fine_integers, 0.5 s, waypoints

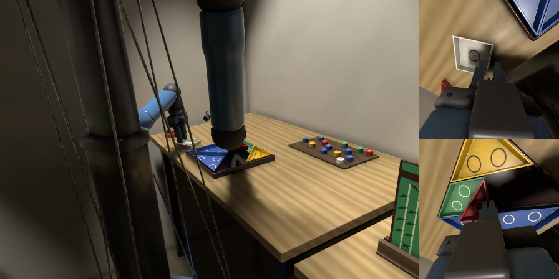R 416 -24 61, 16 -13 -98, -96 -26 -12, 2. L 424 258 53, 11 0 -99, -99 -6 -11, 22. Base. Camera -558 -607 485, 77 55 -33, 56 -83 -9
41584,-2416,6068,24693,-18988,3220,219,42352,25764,5304,-22245,20997,-1259,2244,0,0,0

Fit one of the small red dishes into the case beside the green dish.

41553,-2491,3284,24606,-18901,3196,44,42408,25756,2547,-22292,20867,-1150,2244,-2,-6,-1
